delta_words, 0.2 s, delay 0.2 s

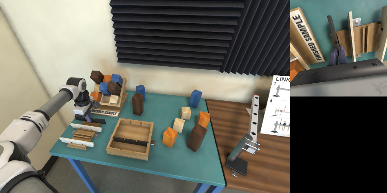R -300 569 511, 0 100 1, -17 1 -98, 5. Base. Camera 611, 0 63 78, 100 0 0

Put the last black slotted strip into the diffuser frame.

R right 67 up 45 near 20 tipleft 1 close 5 B500500500
